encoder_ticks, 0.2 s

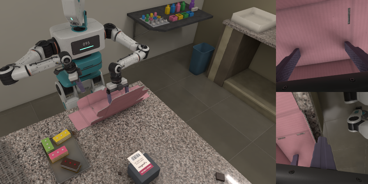R joints 93 58 -80 139 96 -82 17, 322 -141 102, 12 24 -96, -90 43 0, 0. L joints 80 19 -82 97 69 -92 74, 485 33 17, 22 -1 -98, 4 100 0, 116. Torso joints 331. Base. Camera 1323 -550 1044, -56 49 -67, 62 78 6
3107,2710,1143,3629,3144,1110,2240,0,2953,2264,1111,3155,2830,1002,2890,116,331,0,0,2048

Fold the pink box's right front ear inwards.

3106,2755,1148,3651,3161,1104,2312,0,2943,2268,1104,3152,2827,1014,2881,116,331,0,0,2048
